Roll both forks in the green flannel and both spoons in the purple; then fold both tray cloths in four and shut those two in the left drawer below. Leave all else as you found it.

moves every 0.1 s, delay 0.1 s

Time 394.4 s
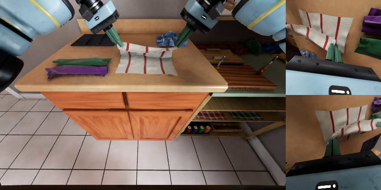C548 R535541354456589509411456490002e596526289 L474544359546589505412545516002e417525293 E500549

R499516483493495502500 L498513486494505499500
R499516485494495501500 L499514487494504499500
R499514487495496501500 L499512489494504499500
R499512489496497501500 L499510491495503499500
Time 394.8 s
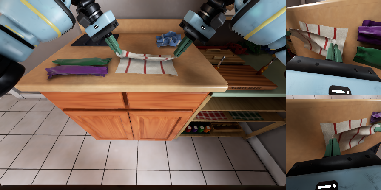C548 R535548347453588497412453488002e599530288 L474550353547588494414548518002e414530293 E500549

R500509492497498501500 L499507494497502499500
L499504496
R500501499
hold
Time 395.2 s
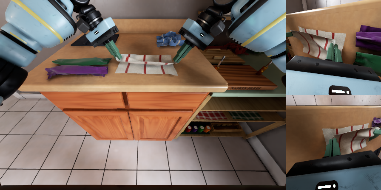C548 R535551344453588493413452488002e600532288 L473553351548587489415549518002e413531293 E500549

hold
hold
hold
R500501499501501501500 L500501499501500500500
R500502497 L500502498501499499500
